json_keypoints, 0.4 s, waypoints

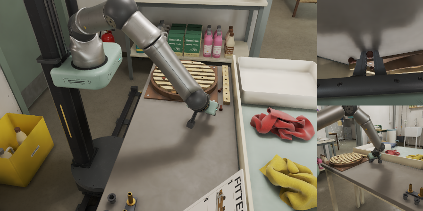R 584 -123 17, 21 65 -73, -95 31 0, 13. Base. Camera 545 -972 703, -15 77 -62, 98 17 -2
{"arm": {"points": [558.1, -201.4, 104.5, 599.6, -128.7, 17.0, 567.9, -118.2, 17.0]}, "base": [0.0, 0.0, 0.000]}

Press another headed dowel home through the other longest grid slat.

{"arm": {"points": [557.0, -191.7, 154.6, 591.5, -116.6, 67.0, 572.5, -110.5, 67.0]}, "base": [0.0, -0.7, 0.000]}
